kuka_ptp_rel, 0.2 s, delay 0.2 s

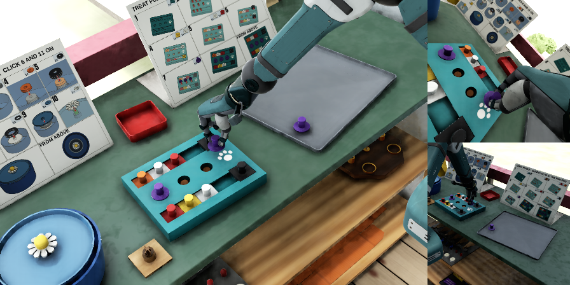R joints -26 42 101 0 6, 601 286 903, -3 6 -100, 93 36 0, 6, tips 15 31 125, 15 60 126, 6 44 68. Torso joints 663. Camera -222 764 1785, 63 -36 -68, -57 -82 -9

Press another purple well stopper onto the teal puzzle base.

PTP_REL {A1 -3.22, A2 2.22, A3 -3.75, A4 1.20, A5 -0.29}
GRIP(0.0)
